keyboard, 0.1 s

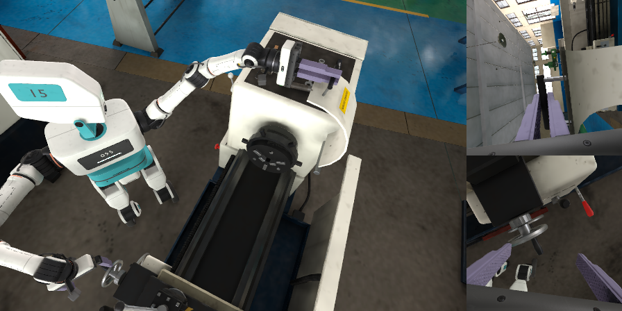R -460 1039 46, 0 100 0, -84 0 -54, 128. L 332 450 529, 89 -13 -44, 12 99 -5, 14. Camera 2081, 7 87 49, 100 -8 0

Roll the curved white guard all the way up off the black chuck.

L> d5 r1 s2 x14
